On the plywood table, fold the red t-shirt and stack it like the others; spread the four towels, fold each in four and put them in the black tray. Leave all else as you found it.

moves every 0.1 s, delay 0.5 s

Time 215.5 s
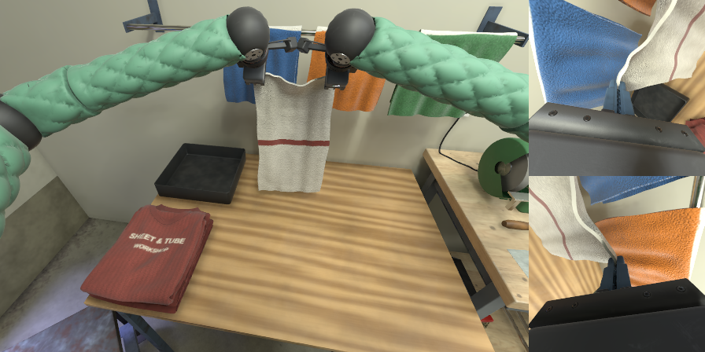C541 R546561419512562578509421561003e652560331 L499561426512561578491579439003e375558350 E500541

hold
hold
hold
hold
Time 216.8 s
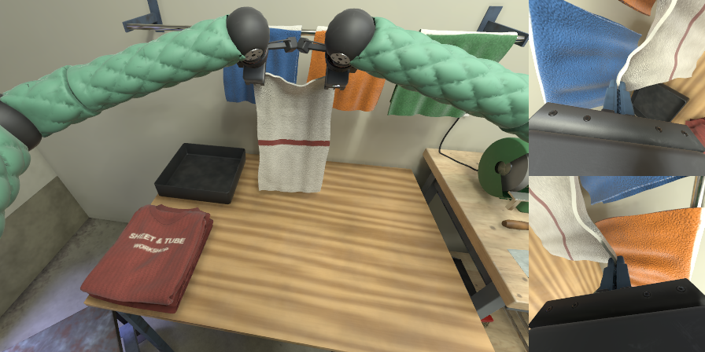C541 R546561419512562578508421561003e652560331 L499560426512561578491579439003e375558350 E500541

R495504498498500500500 L494504498498500500500
R494507494497500501500 L494507494497500501500
R494510490497500501500 L493510490497500501500
R494513486497500500500 L493513487497500500500
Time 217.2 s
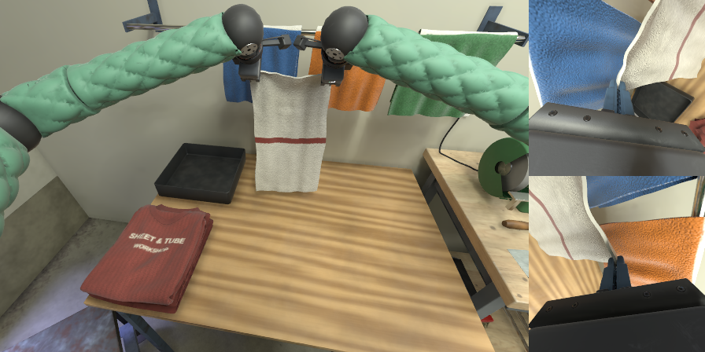C542 R545562427511564576509423563003e649560334 L495562434511564576491577437003e374558349 E500541

R494515483496500500500 L494515484496500500500
R494515482496500500500 L495515482496500501500
R495516480496500501500 L496517480496500501500
R496518478495501501500e499508500 L496519478495500501500
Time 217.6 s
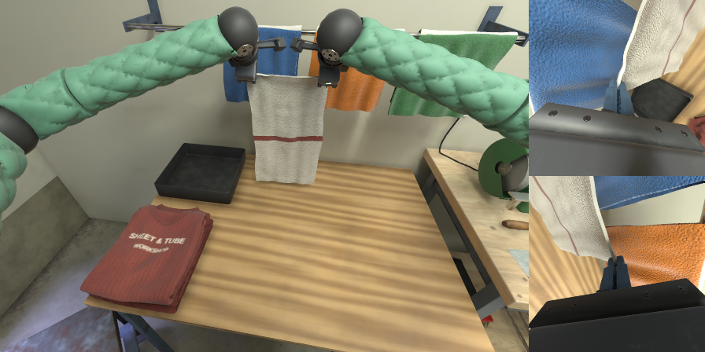C541 R543565426511566574510425565003e648562335 L493565433511566574490575435003e372560348 E500541

R496520475494501501500 L496519474494500501500
R495520472494500501500 L496520472494500501500e495509496
R495521470495500500500 L496522470495500500500e492511494
R495522469495500500500 L495523469495500500500e493511494
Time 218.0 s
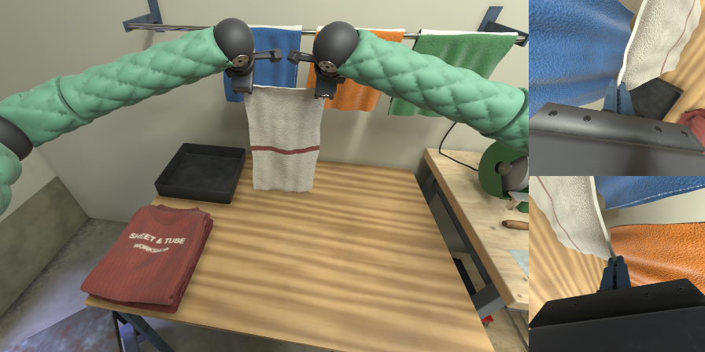C541 R541573418510570571510429569003e648565334 L490573426510570570489571431003e369563346 E500541

R495524469494500501500 L494524469494500501500
R495524470494500501500 L495523470494500501500
R495525471494500501500 L496525471494500501500
R495526471494500501500 L496526471494500501500
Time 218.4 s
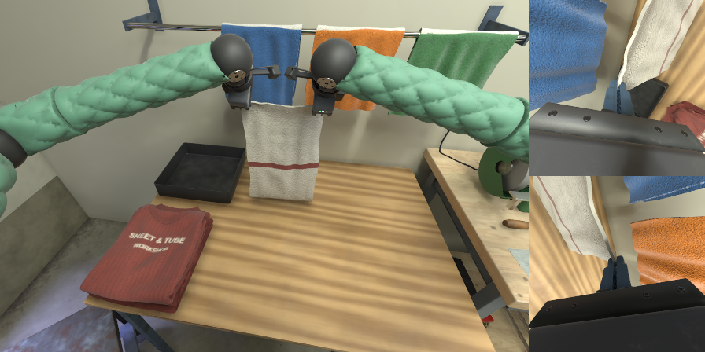C541 R539581409510575566512434574003e650568332 L489581416510575565489566426003e365566344 E500541

R496525472493500501500 L495525472494500501500
R496526472493500501500e502511496 L496526471493500501500
R495528471493500501500e501513496 L496528471493500501500
R495527471494500501500 L496527472494500501500
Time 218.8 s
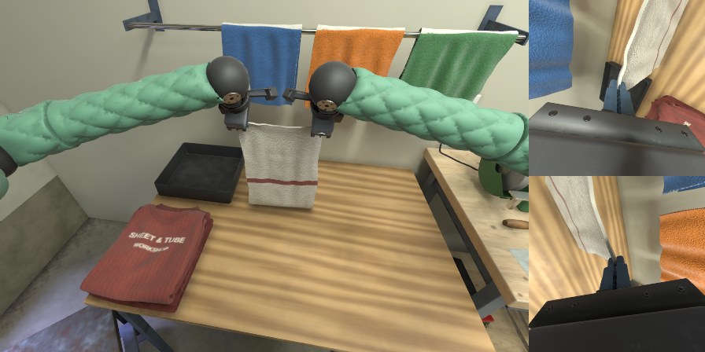C541 R537591396509580560512440579003e651574331 L487591403509580559488560421003e362571341 E500541

R495529470494500501500 L495529471494500501500
R496529471494500500500 L495529471494500501500
R496528471493500500500 L496529470493500501500
R495528471494500501500 L496529471494500501500
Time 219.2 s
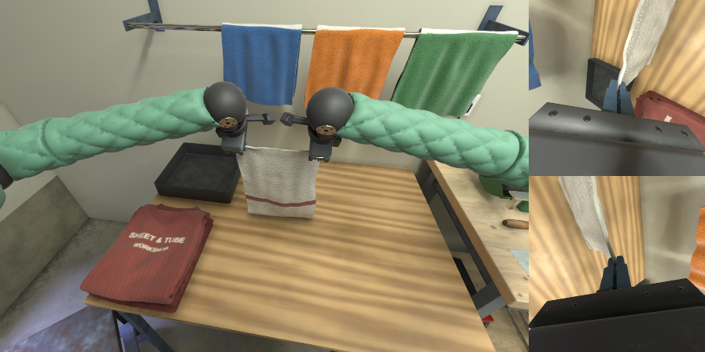C541 R536603384508585552513447584003e652579329 L485603392508585552487552416003e359576338 E500541

R495529470496500501500 L496529471496500500500
R496529470 L495529471497500500500
R496530470498500500500 L495530469e493516489
R495530471 L496530470e494514490
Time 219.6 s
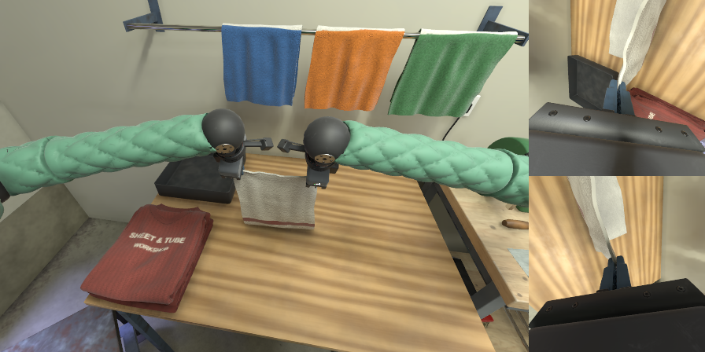C541 R534618371507590543513456589003e652586326 L483618378506590543487544411002e357583335 E500541

R495530471498500500500 L496530471499500501500e494516490
R495531470 L495531471498500501500
R496530471498500501500 L496530471498500500500
R496530471e498516492 L496529470
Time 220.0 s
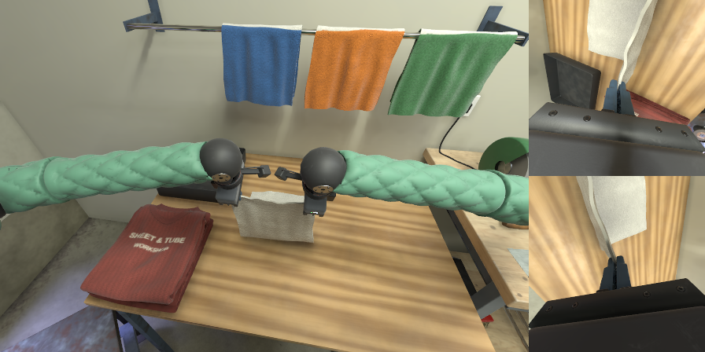C541 R532629360506591540514459590003e652595323 L481630367506592539487540409002e354590330 E500541

R496529470501500500500e497518492 L496528470502500500500
R496527471504500499500e495522492 L496528472504500500500
R495527472506500499500e494523492 L496528472505500499500
R495527472506499499500 L496527472506500499500
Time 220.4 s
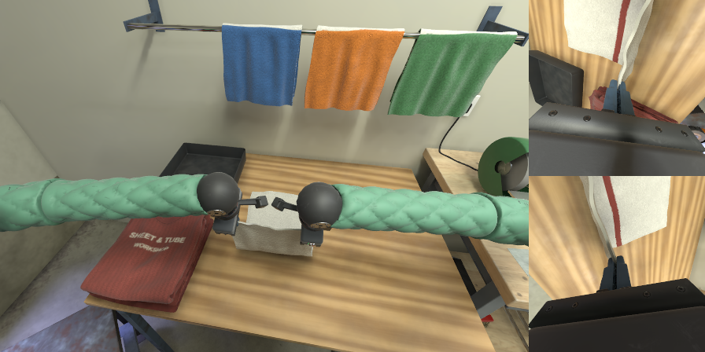C541 R530645346506592538514462591003e651604320 L479645354506593538486538408002e351597325 E500541

R496525474506500499500 L496524474506500499500
R497523477506500499500 L497523476506500499500
R497520479507500499500 L497521478507500499500
R497518480507500499500 L497518480508500499500
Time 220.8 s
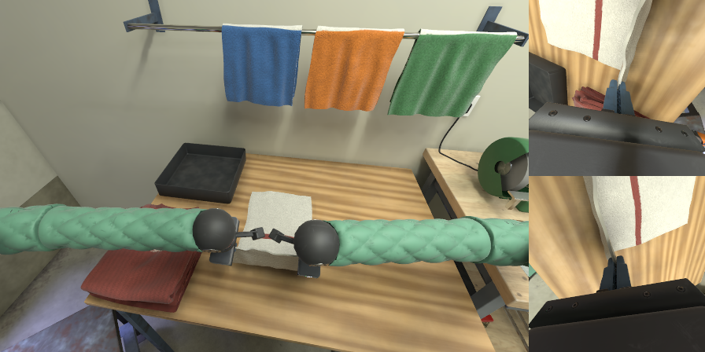C541 R528657334506590542514457589003e649613317 L478658342506590542487543410002e349606319 E500541

R498516481508500499500 L498516482508500499500
R498516482508500499500 L498516483508500499500
R498514485508500499500e492512497 L498514485508500499500
R498511487508500499500 L498511487507500499500
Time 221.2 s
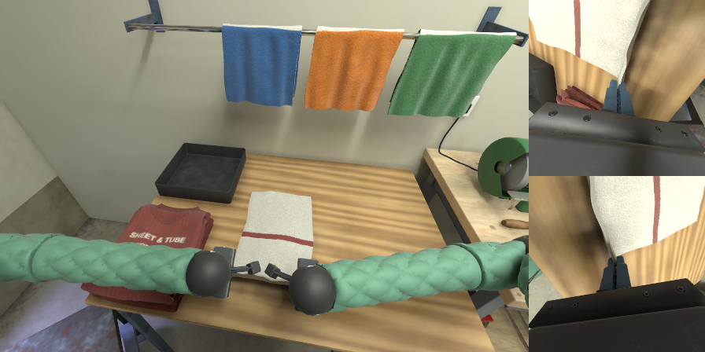C541 R527668324507586551513448585003e646623313 L476668332508586551488551415002e347615311 E500541

R499506492 L499506492505500499500
Le500499501
hold
hold
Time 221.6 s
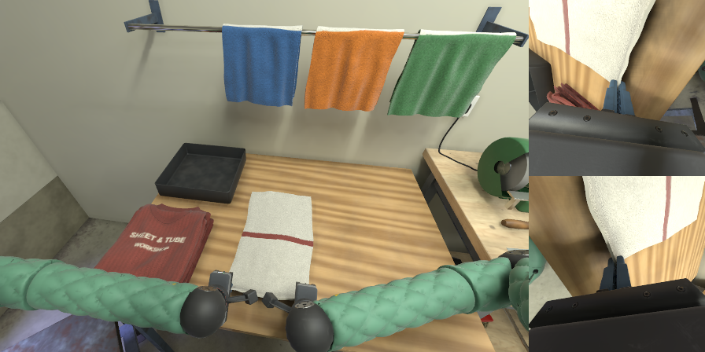C541 R526675317509579561512439578003e643630310 L475676325509579560488561422002e346621304 E500541

hold
hold
R500499499501500499500 L500499499
R500500500 L499500499
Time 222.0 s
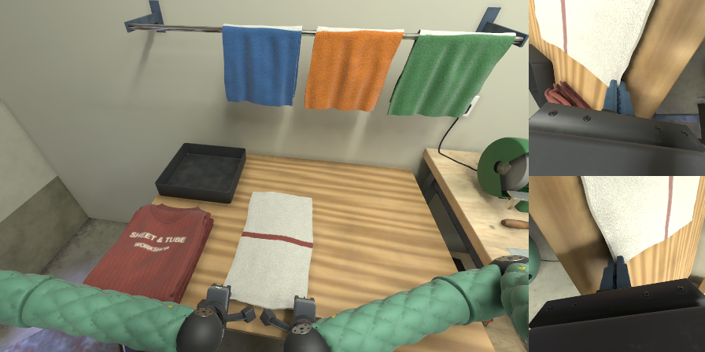C541 R525677316509577563512436576003e642632310 L475677323510576564489565424002e346622303 E500541

hold
hold
R500499499
hold
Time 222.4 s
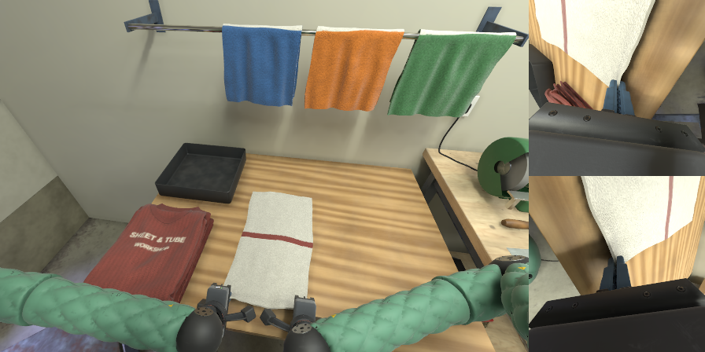C541 R525677316510576564511436576003e641632310 L475677323510577564489564424002e346622303 E500541

R500500499
Re501494499 L501500500e501495500
Re501489498 Le501491499
Re502487498 L500499499e501489498
R500499499e502489498 L500499498e500490499
R500498499e501491499 Le501492500
hold
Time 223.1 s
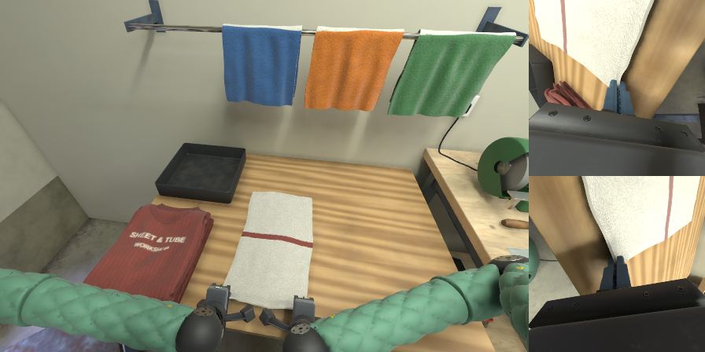C541 R525678316510577564511436576003e641632310 L475678323510577564489564424002e346622303 E500541

hold
hold
hold
hold
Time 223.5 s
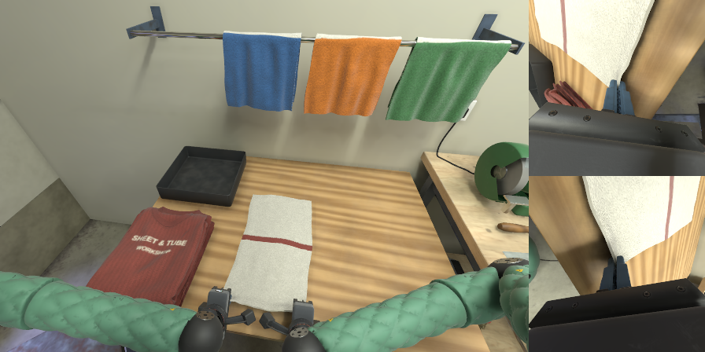C541 R525683316510577564511436576003e641633309 L475683323510577564489564424002e346624302 E500541

R503501499 L503500499
R505503498 L505501498
R505502498 L505501498
R504501498500500501510 L504501498500500501510
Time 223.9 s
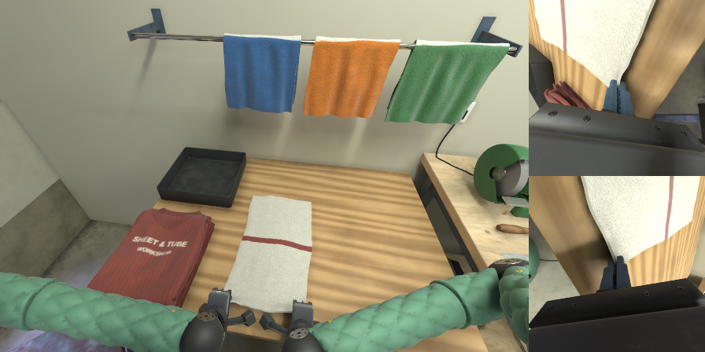C541 R525684316510577564511436576003e641633309 L475684323510577564489564424002e346624302 E500541

R502500499500500501506 L502500499500500501506
R501498500500500500511 L501498500500500500511
L500497500
R500497500500500500508 L500497500500500500509
R500497497 L500497497
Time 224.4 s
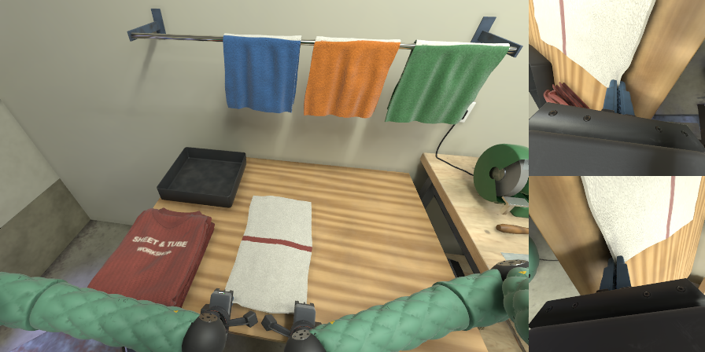C541 R527685315510576564511436576003e643633307 L476685323509577564489564424002e348626302 E500541

R500497493500500500511 L500497493500500500511
R499497489 L499498489
R498497487500500500513 L499498487
R498498488 L499497488
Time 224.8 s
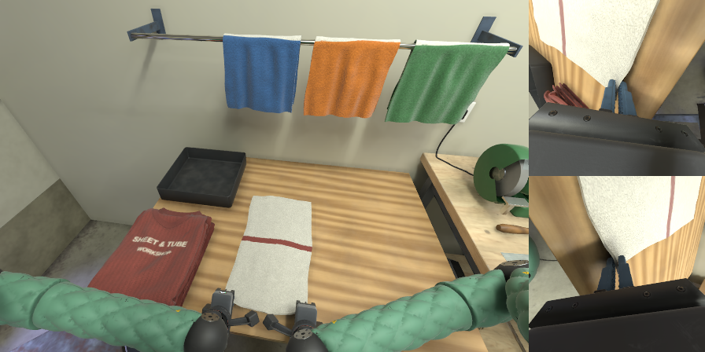C541 R527684316509577563512436576008e644632307 L476684323509577563488564424007e348626303 E500541

R499497492 L499496492500500500505
R500493496499500500500 L499493497499500500500
R500489500498500500505e502494505 L500489500498500500503
R501486502497500501500e503490506 L501486502497500501500
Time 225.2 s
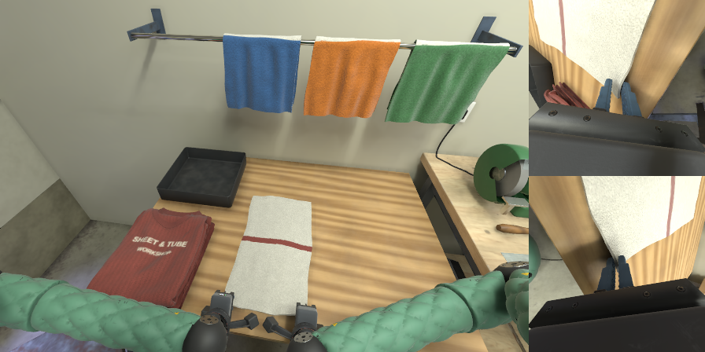C541 R527684312509577563512436576021e643634306 L476684320509577563488564424018e348627301 E500541

R501485504496500501503 L502485503496500501500
R502486508496500501500 L502486507496500501500
R503488513495500500500 L502487513496500501505
R504489521495500500500 L504488521495500501500e501485517
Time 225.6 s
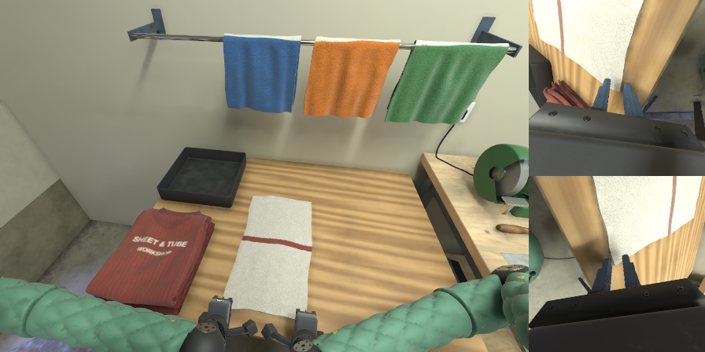C541 R526682310509578562512437577025e642634307 L476682318509578562489563423026e347626301 E500541

R504490527495500501505 L505490528495500500500e503482519
R506490534495500501500 L506490535495500501500
R507491537495500501500 L507491536495500501505
R507493538495500501500e512475508 L507493538495500501500
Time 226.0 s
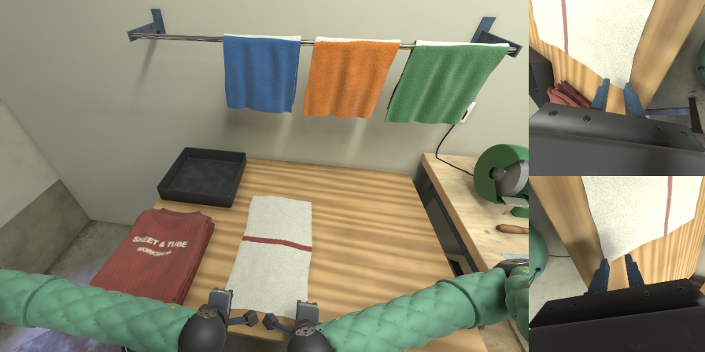C541 R527676314508582557512443581029e644630309 L476676321508582557488558419031e348623305 E500541

R507495537495500501504e510477507 L506495537495500501500
R506496539494500501500e508479507 L507497539494500501500
R507498540493500501500e507481506 L507498540492500501503
R508499543492500501500e505482507 L507499543492500501500
